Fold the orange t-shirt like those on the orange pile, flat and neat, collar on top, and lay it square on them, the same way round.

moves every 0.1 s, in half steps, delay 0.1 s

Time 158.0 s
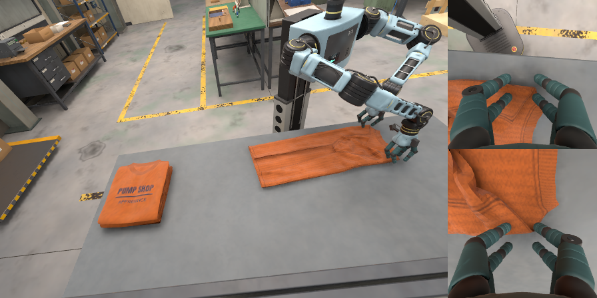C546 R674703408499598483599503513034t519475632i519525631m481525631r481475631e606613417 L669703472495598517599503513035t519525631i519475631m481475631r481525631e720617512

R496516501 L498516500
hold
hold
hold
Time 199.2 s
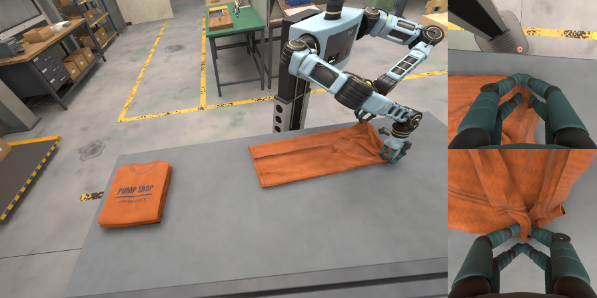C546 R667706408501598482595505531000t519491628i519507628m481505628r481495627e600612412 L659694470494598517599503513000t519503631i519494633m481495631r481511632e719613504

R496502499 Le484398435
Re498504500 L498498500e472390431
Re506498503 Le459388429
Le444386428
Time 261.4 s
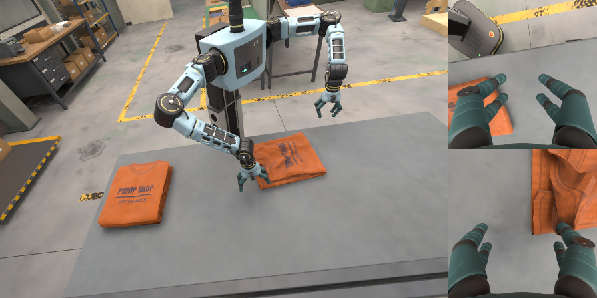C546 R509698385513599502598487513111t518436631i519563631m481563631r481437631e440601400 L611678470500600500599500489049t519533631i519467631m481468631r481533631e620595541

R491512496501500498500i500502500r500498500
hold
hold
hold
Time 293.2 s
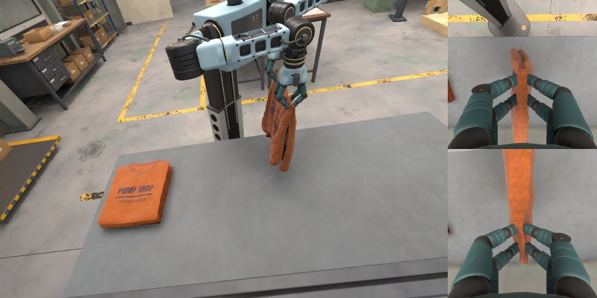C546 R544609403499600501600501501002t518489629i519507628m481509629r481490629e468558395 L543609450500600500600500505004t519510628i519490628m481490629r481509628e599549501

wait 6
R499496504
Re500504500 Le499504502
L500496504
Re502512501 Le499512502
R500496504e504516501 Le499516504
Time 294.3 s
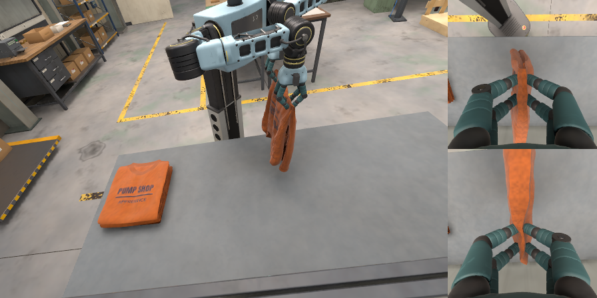C546 R544609403499600501600501501002t518489629i519507628m481509629r481490629e468558395 L543609450500600500600500505004t519510628i519490628m481490629r481509628e598550502

Re503522503 Le497522503
Re503524503 Le497524503
Re505526504 Le495526502
Re505528504 Le494528504
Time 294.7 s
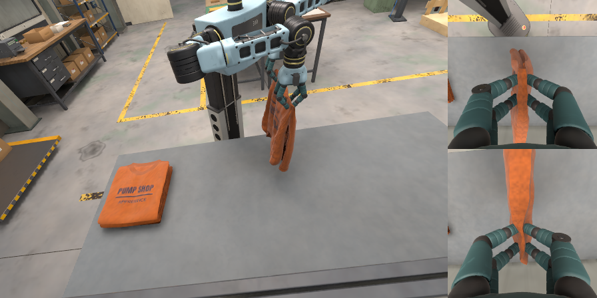C546 R544608403499600501600501501002t518489629i519507628m481509629r481490629e469562395 L543608450500600500600500505004t519510628i519490628m481490629r481509628e598553502

Re505532504 L499498504e494530504
Re507534505 Le492532504
Re507534505 Le492534504
Re509534505 Le492534504
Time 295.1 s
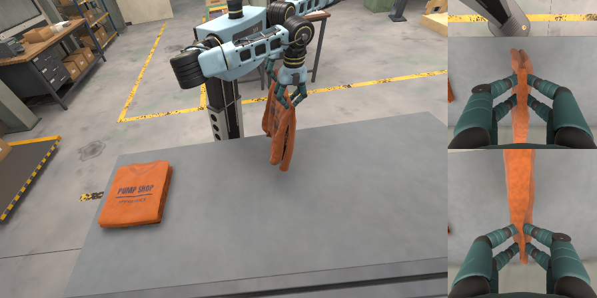C546 R544608403500600501600500501002t518489629i519507628m481509629r481490629e469567396 L543608450500600500600500505004t519510628i519490628m481490629r481509628e597558503

Re509534505 Le490534503
Re509534505 Le490534503
Re510534508 Le490532505
Re510534508 Le488534504
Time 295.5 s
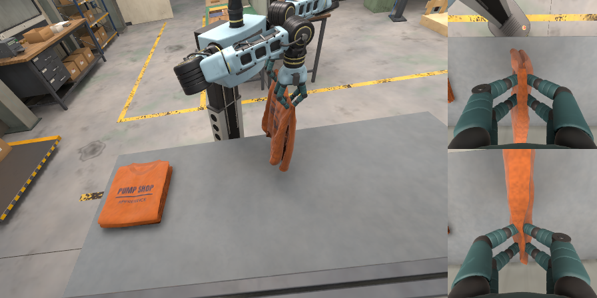C546 R544608403499600501600501501002t518489629i519507628m481509629r481490629e470571397 L543608450500600500600500505004t519510628i519490628m481490629r481509628e596562504

Re512534509 Le488536504
Re512536509 Le487538501
Re514536509 Le487538501
Re514536509 Le485536501
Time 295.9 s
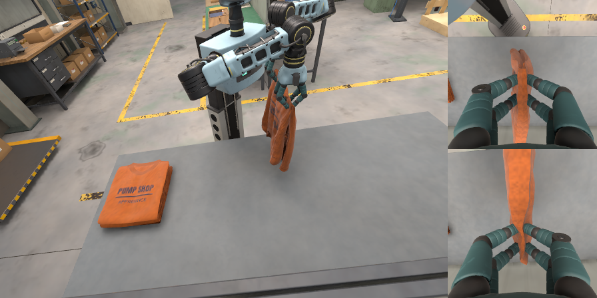C546 R544608403499600501600501501002t518489629i519507628m481509629r481490629e472578398 L543608450500600500600500505004t519510628i519490628m481490629r481509628e593569504

Re514534509 Le485536501
Re513532511 Le485534501
Re513532511 Le484534503
Re515530512 Le484534503
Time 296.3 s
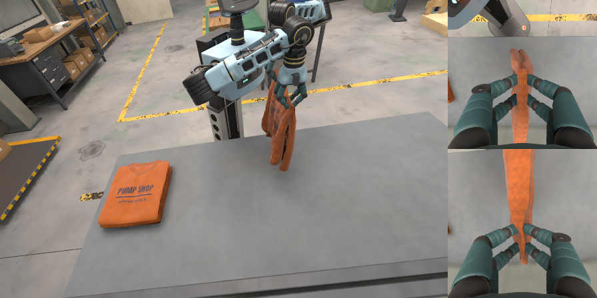C546 R544608403499600501600501501002t518489629i519507628m481509629r481490629e474583400 L543608449500600500600500505004t519510628i519490628m481490629r481509628e591575505

Re513528511 Le485530501
R501500503498500499500e510522508 Le487524500
Re509518505 L499500504e492518499
Re507512505 Le494514500
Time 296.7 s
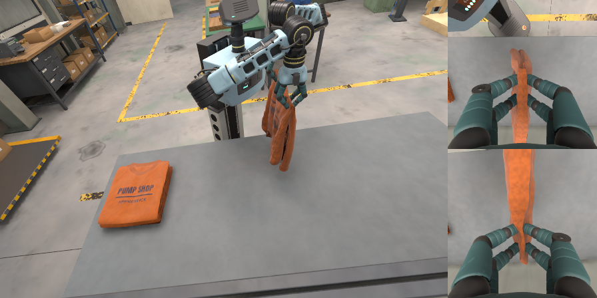C546 R544608403500600501600500501002t518489629i519507628m481509629r481490629e476587401 L543608450500600500600500505004t519510628i519490628m481490629r481509628e589579505

R499500504
hold
hold
hold
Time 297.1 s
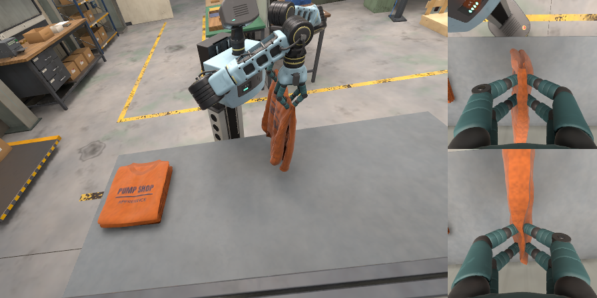C546 R544608403500600501600500501002t518489629i519507628m481509629r481490629e476588402 L542608450500600500600500505004t519510628i519490628m481490629r481509628e588580505

hold
Rm500470481
hold
R499498504500502500500 L500500504498502499500
R493498508500504500500 L499500508498504499500
R487498512500508500500e486496503 L498500512498506499500e500494511
R480500518500510500500e479492505 L494500515498508499500e499490515
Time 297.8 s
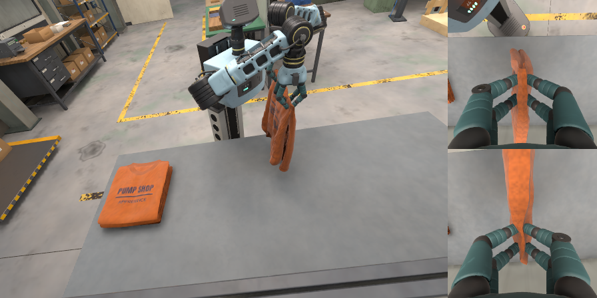C546 R544608403500600501600500500002t518489629i519507628m481509629r481490629e476588402 L543609450500600500600500504004t519510628i519490628m481490629r481509628e588580505

R478500519500512500500e474490505 L493500519498510499500e500486517
R473498522500512500500e471490504 L492500521500512500500e501488515
R473498522500514500500e470488506 L494500521500514500500e503488516
R470500523500514500500e465486508 L494500521500514500500e503488516
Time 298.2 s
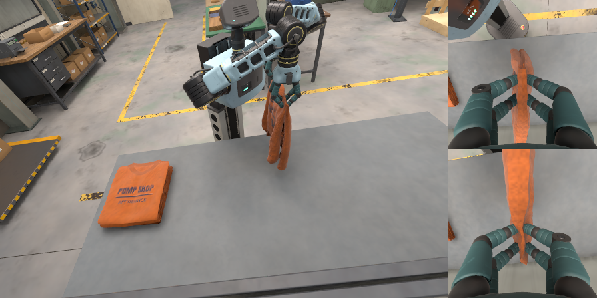C546 R539609406500600501600500492002t518489629i519507628m481509629r481490629e470586403 L541609453500600499600500497004t519510628i519490628m481490629r481509628e588577508

R469500525500514500500e463484512 L493500523500516500500e503488516
R467500526500516500500e462484511 L493500525500516500500
R464498527500516500500e464490510 L490500526500518500500
R463498529500518500500e466496506 L490500526500518500500
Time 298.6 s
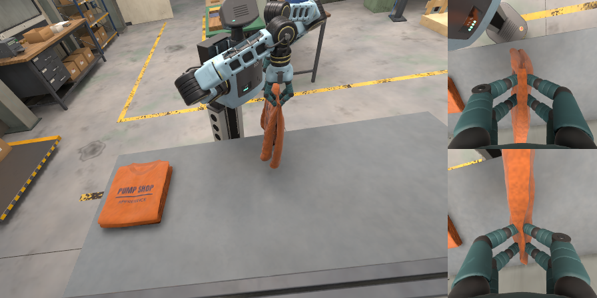C546 R534609410500600500599500484002t518489629i519507628m481509629r481490629e464584404 L540609456500600499599500488004t519510628i519490628m481490629r481509628e589576511

R463498531500518500500 L491500524500518500500
R463500531500518500500 L491500524500518500500
R462500533500518500500 L491500524500518500500
R459500534502520501500 L490500526500518500500
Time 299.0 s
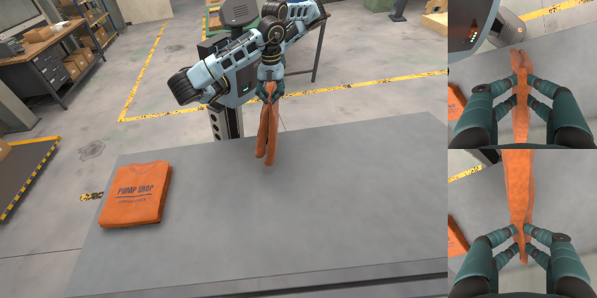C546 R529609414501600500597499475002t518489629i519507628m481509629r481490629e459584405 L539609459500600499598500479004t519510628i519490628m481490629r481509628e590576512

R459500534501520503500 L490500526500520500500
R459500534501520503500 L490500526500520500500
R461500535499518502500 L491500524500520500500
R461500535500520500500 L489500524500520500500
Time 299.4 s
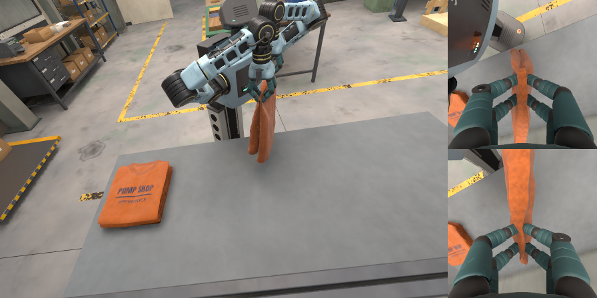C546 R521609419500600500593500464002t518489629i519507628m481509629r481490629e453585405 L537609463500600499595499468003t519510628i519490628m481490629r481509628e591576513

R461500535500520500500 L489502524500520500500
R461498535500520500500e469502508 L489502524502518501500
R461498535500518500500e470500510 L489500524502518501500
R464500533499518502500e474502507 L490500522500518500500
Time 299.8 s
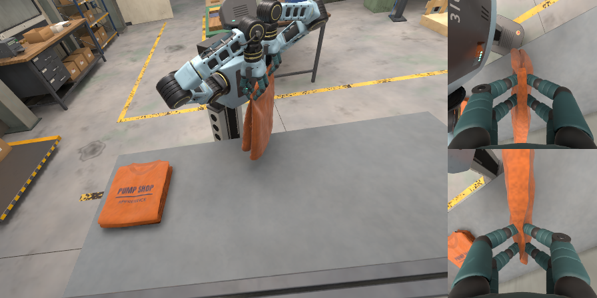C546 R515609424501600500589499454002t518489629i519507628m481509629r481490629e448586406 L535610466500600500591500458003t519510628i519490628m481490629r481509628e592577513

R466500534501516503500e480508503 L490500520500518500500m500528482
R466500532502516501500e485512501 L490500520500516500500
R469500531502516501500e482510502 L491500518500516500500
R470500529500516500500 L491500518500516500500
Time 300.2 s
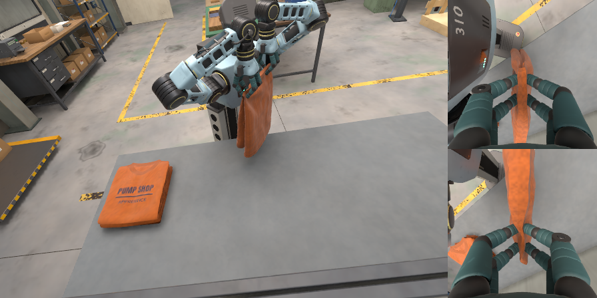C546 R510610429501600501584500446002t518489629i519507628m481509629r481490629e444588407 L534610469500600499586500450003t519510628i519490628m481490629r481509628e592577513

R472500528500514500500 L491500518500516500500
R474498529500514500500 L492500516500514500500
R476498525500512500500 L492500514500512500500
R478498524499512502500 L493500512500510500500
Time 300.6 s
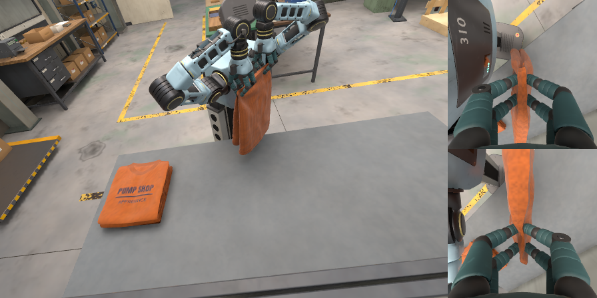C546 R505610433501600500579499439002t518489629i519507628m481509629r481490629e441588408 L532610471500600499582500443003t519510628i519490628m481490629r481509628e592577513

R481500521499510502500 L493500512500510500500
hold
hold
hold
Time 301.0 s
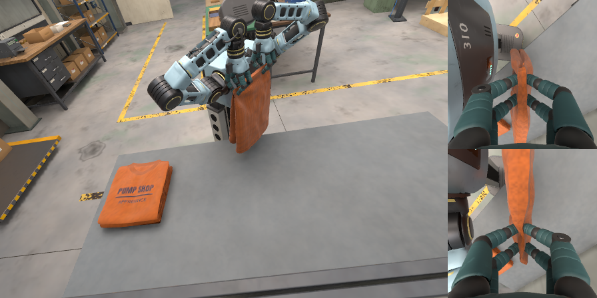C546 R503610436500600500577500436002t518489629i519507628m481509629r481490629e440589408 L531610472500600499579500439003t519510628i519490628m481490629r481509628e592577512

hold
hold
hold
hold
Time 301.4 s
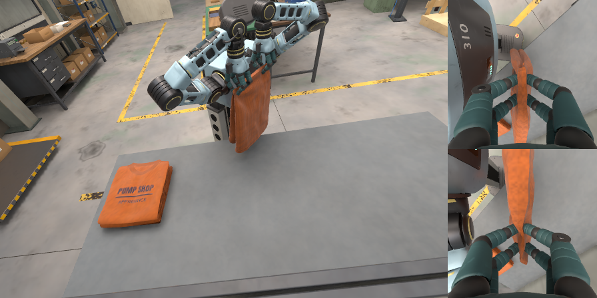C546 R503610436500600500577500436002t518489629i519507628m481509629r481490629e440589408 L531610472500600500579500439003t519510628i519490628m481490629r481509628e592577512

hold
hold
hold
hold
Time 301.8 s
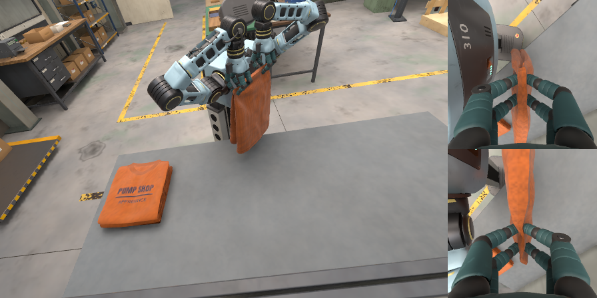C546 R503610436500600500577500436002t518489629i519507628m481509629r481490629e440589408 L531610472500600500579500439003t519510628i519490628m481490629r481509628e592577512

hold
hold
hold
hold
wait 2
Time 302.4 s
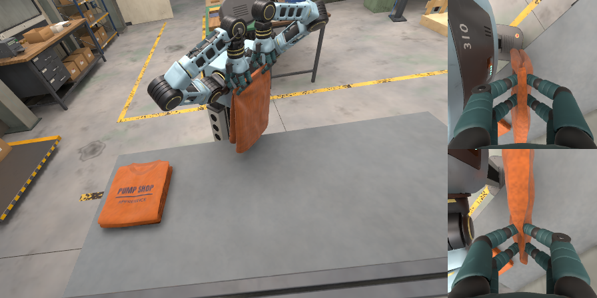C546 R503610436500600500577500436002t518489629i519507628m481509629r481490629e440589408 L531610472500600500579500439003t519510628i519490628m481490629r481509628e592577512

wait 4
B500497497
B499491490
B499483480
B498475469
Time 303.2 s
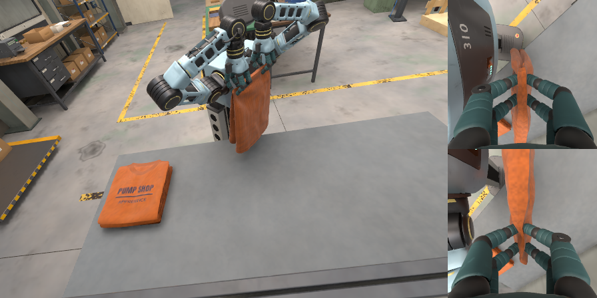C546 R502610435500600500576500435002t518489629i519507628m481509629r481490629e438589408 L531610471500600499579500438003t519510628i519490628m481490629r481509628e591577510

R491500497 B497467460
B496459452
B495453444
B495448437
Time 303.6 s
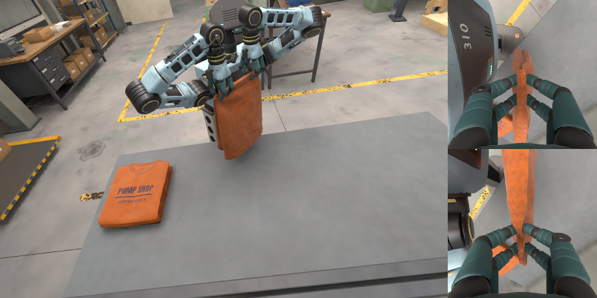C546 R479610425500600500567500426002t518489629i519507628m481509629r481490629e408589407 L512610458500600499570500429003t519510628i519490628m481490629r481509628e575577485

B494444431
B493440427
B492437424
B492435422
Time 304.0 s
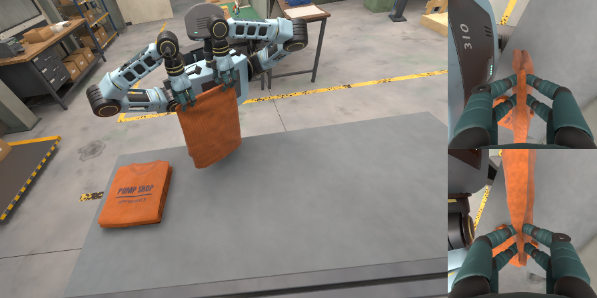C546 R442610416500600500551500414001t518489629i519507628m481509629r481490629e368589413 L481610441500600500554500416003t519510628i519490628m481490629r481509628e547577455

B492435421
B492436422
B492438425
B493440428
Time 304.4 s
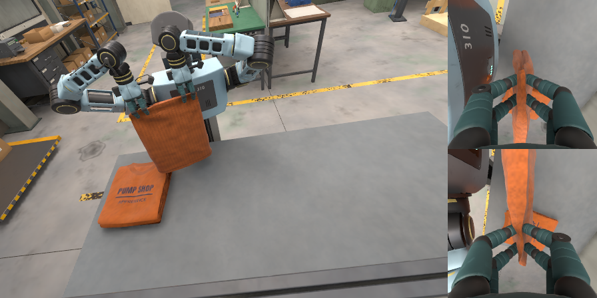C546 R403610415500600500533500406001t518489629i519507628m481509629r481490629e336589424 L447610431500600500537500407003t519510628i519490628m481490629r481509628e520577435

B494444432
B494449437
B495454445
B496460453
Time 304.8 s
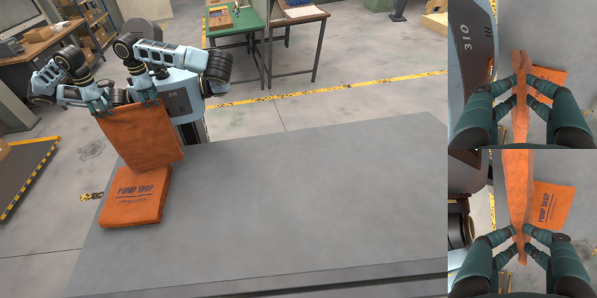C546 R362610422500600500511500401001t518489629i519507628m481509629r481490629e296588448 L408610429500600500515500401003t519510628i519490628m481490629r481509628e477577415

B497468461
B498476470
B499484480
B500492490
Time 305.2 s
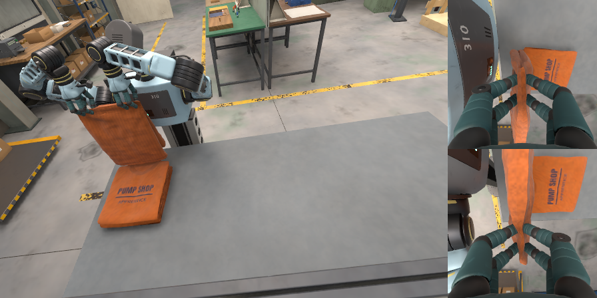C546 R343610430500600500501500400001t518489629i519507628m481509629r481490629e282588460 L390610431500600499505499400003t519510628i519490628m481490629r481509628e460577410

hold
hold
hold
hold
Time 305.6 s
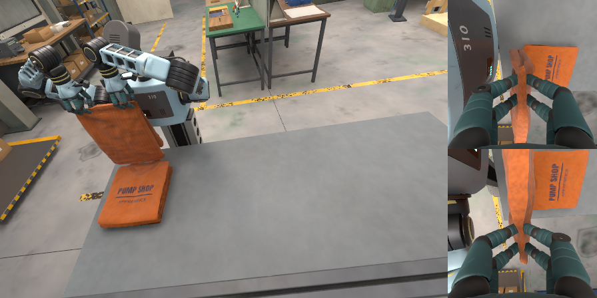C546 R343610430500600500500500400001t518489629i519507628m481509629r481490629e281588460 L389610431500600500504500400003t519510628i519490628m481490629r481509628e459577410

hold
hold
hold
hold
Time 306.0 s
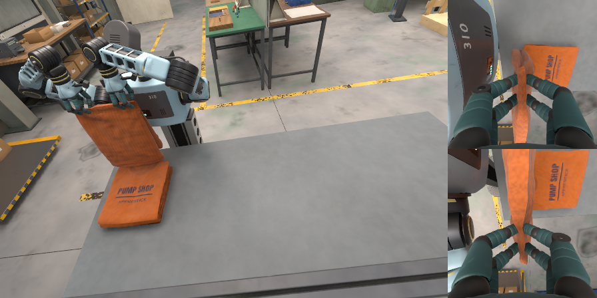C546 R342610430500600500500500400001t518489629i519507628m481509629r481490629e281589460 L388610431500600500504500400003t519510628i519490628m481490629r481509628e458577410

hold
hold
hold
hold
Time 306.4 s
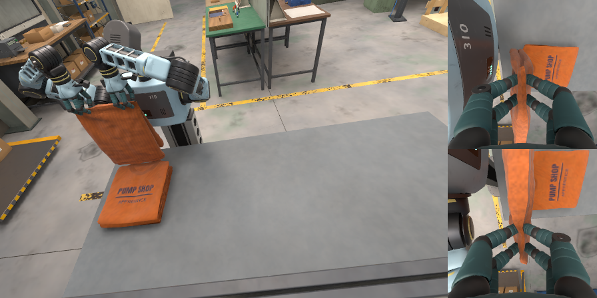C546 R342610430500600500500500400001t518489629i519507628m481509629r481490629e281589460 L389610431500600500504500400003t519510628i519490628m481490629r481509628e458577410

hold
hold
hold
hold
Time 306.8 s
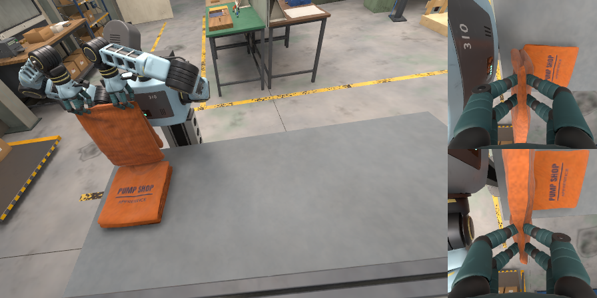C546 R342610430500600500500500400001t518489629i519507628m481509629r481490629e281589460 L389610431500600500504500400003t519510628i519490628m481490629r481509628e458577410

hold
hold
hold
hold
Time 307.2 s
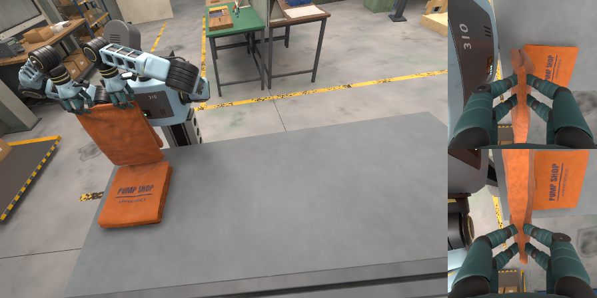C546 R342610430500600500500500400001t518489629i519507628m481509629r481490629e281589460 L388610431500600500504500400003t519510628i519490628m481490629r481509628e458577410

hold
R503506505 L503504505
R503512510 L505510509
R508518514 L507518512
R511522515500502500500 L510522513
R515524514 L516526512
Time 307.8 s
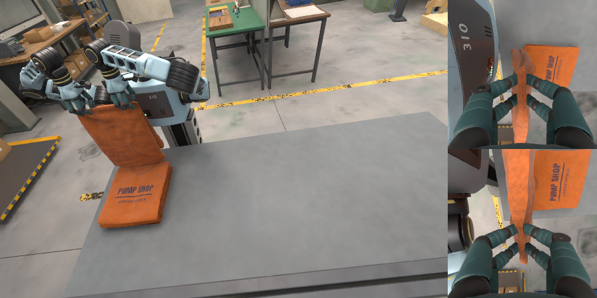C546 R343612431500600500500500400001t518489629i519507628m481509629r481490629e281590461 L389613433500600499504499400003t519510628i519490628m481490629r481509628e459578410

R517528513 L519526510
R521530509500502500500 L523530508503502501500
R522532506 L522532506
R520534503503502501500 L520534503
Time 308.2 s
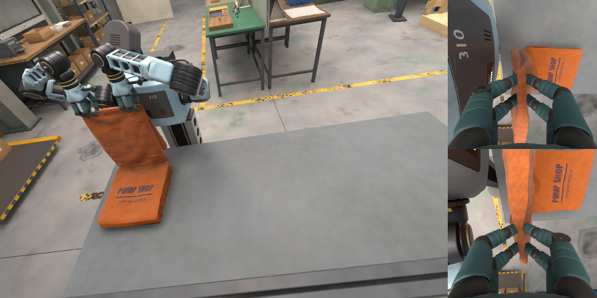C546 R345617433500600500499500400001t518489629i519507628m481509629r481490629e280590461 L392617434500600500503500400003t519510628i519490628m481490629r481509628e462580408

R518534499 L517534497503502501500
R512532493504502500500 L513532490504502500500
R508530486504500500500 L509530483
R505526476506500499500 L504528475506500499500
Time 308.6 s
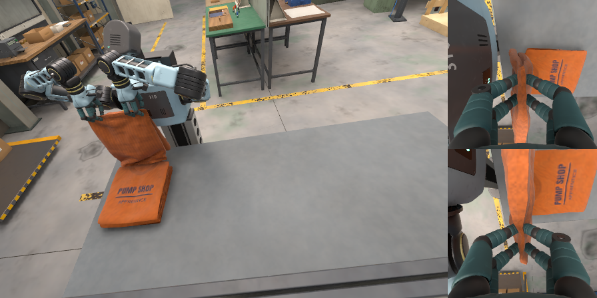C546 R347623432500600502498502400001t518489629i519507628m481509629r481490629e281591459 L394623432500600502503502400003t519510628i519490628m481490629r481509628e465583406

R503524468 L502524467504500500500
R502522462506500499500 L502522462507500501500
R502522462505500501500e507496480 L503522461
R503520461505500501500e509494479 L504522463507500501500
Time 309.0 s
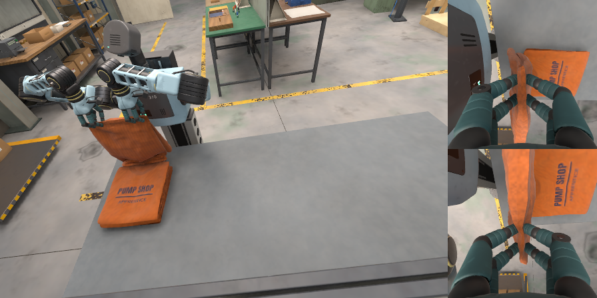C546 R347627426501600506498506400001t518489629i519507628m481509629r481490629e281591455 L394627426500600506503506400003t519510628i519490628m481490629r481509628e466587404

R504522463505502501500e510494478 L504522463
R503520461504502500500 L504520463507500501500
R502520462504500500500 L503520461
R502520462504500500500 L503522461507502501500i500528483
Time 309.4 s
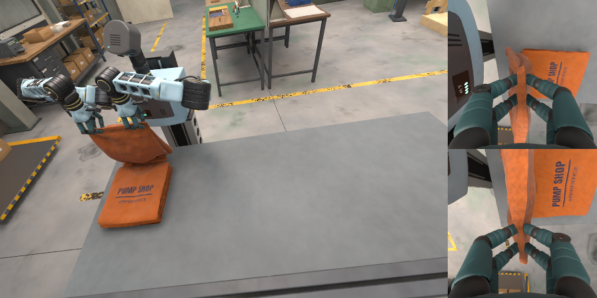C546 R348630420500600509498509400001t518489629i519507628m481509629r481490629e282591452 L394630421500600509503509400003t519509628i519490628m481490629r481509628e467590403

R502522462505500501500 L502522462
R503522464505500501500 L503522464505500501500
R503522464504500500500 L503522464504500500500t499483492
R504520466504500500500 L504522466504500500500
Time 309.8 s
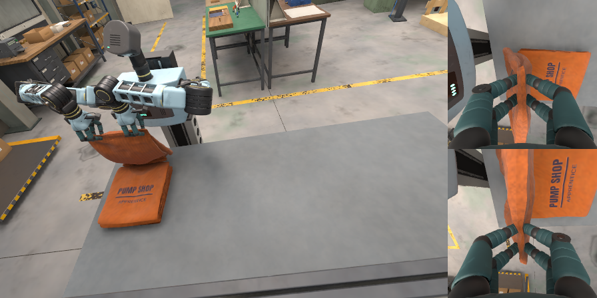C546 R348634414500599513498513401001t518489629i519507628m481509629r481490630e284591448 L394634414500599513502513401003t519509628i519490629m481490629r481509628e469594401

R502522467504500500500 L504522466504500500500
R501522469504500500500 L503520468504500500500m500529482
R501522469504502500500 L503520468505500501500i500529482r500473483
R502520471i500474483 L502520471
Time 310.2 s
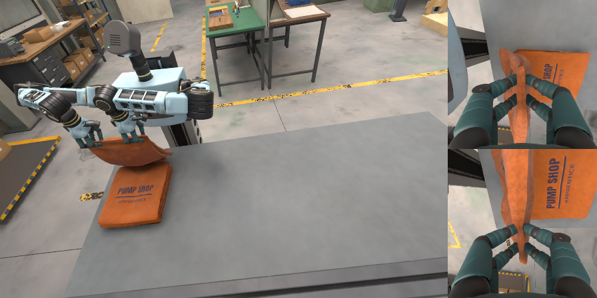C546 R348638408500599516498516401001t518489629i519507628m481508629r481489630e286591444 L394638409500599516503516401003t519509628i519490629m481490629r481509628e469597400

R503520473503500501500e515498478 L503522473503500501500
R502520476503500501500e514496480 L502520476503500501500
R502518476504500500500 L502520476504500500500
R502518478 L502518478
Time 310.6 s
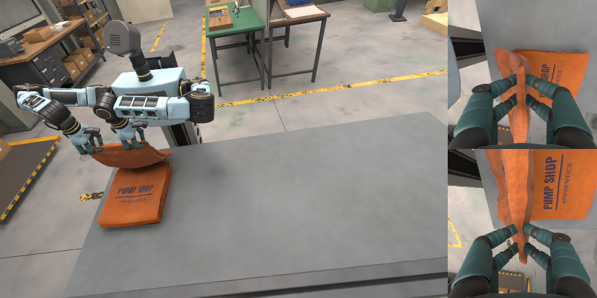C546 R348641403500598518498518402001t518489629i519507628m481508629r481489630e287592441 L394641404500598518503518402003t519509628i519490629m481490629r481509628e470600399

R501516481503500501500 L503518480504500500500
R502516483503500501500 L502514483
R503512485 L501512486503500501500
Rr500531480 L502508492
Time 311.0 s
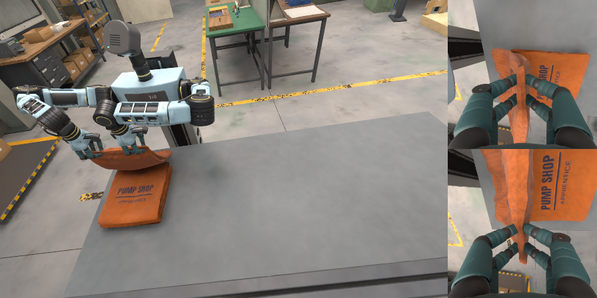C546 R348644399500598521498521402001t518489629i519507628m481508629r481489630e289592438 L394644400500598521503521402003t519509628i519490629m481490629r481509628e469603398

R502504496 L502504496
hold
hold
R501498502
hold
